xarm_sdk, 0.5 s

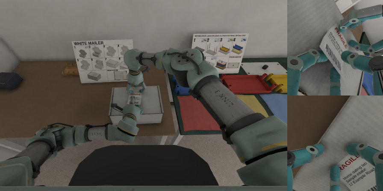R 606 47 136, 7 1 -100, -99 -15 -7, 41, tips 0 -29 146, 25 15 147, -25 14 147. L 488 54 149, 86 -5 -50, 50 -3 87, 24, tips 0 20 146, 18 -10 147, -17 -10 147. Base. Head 0 52. Camera 102 1 722, 61 0 -79, 0 -100 0
right.set_servo_cartesian([606.2, 46.7, 136.2, -175.8, -0.2, -81.2])
right.set_gripper_position(247)
right.move_thumb(0.0, -28.7, 146.3)
right.move_index(25.1, 14.8, 146.7)
right.move_middle(-24.5, 14.0, 146.5)
left.set_servo_cartesian([488.5, 54.0, 149.0, 120.0, 0.1, 86.8])
left.set_gripper_position(144)
left.move_thumb(0.0, 19.8, 146.3)
left.move_index(17.8, -9.9, 146.6)
left.move_middle(-17.4, -9.9, 146.7)
base.move(0.0, 0.0, 0.0)
head.move(-0.1, 52.0)

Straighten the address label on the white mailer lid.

right.set_servo_cartesian([606.3, 46.5, 135.3, -175.8, -0.3, -81.2])
right.set_gripper_position(255)
right.move_thumb(0.0, -28.8, 146.3)
right.move_index(24.8, 14.6, 147.0)
right.move_middle(-25.7, 15.9, 147.4)
left.set_servo_cartesian([489.6, 52.9, 148.6, 120.1, 0.1, 86.8])
left.set_gripper_position(132)
left.move_thumb(0.0, 18.3, 146.3)
left.move_index(15.7, -8.9, 146.6)
left.move_middle(-15.4, -8.8, 146.7)
base.move(0.1, 0.1, 0.0)
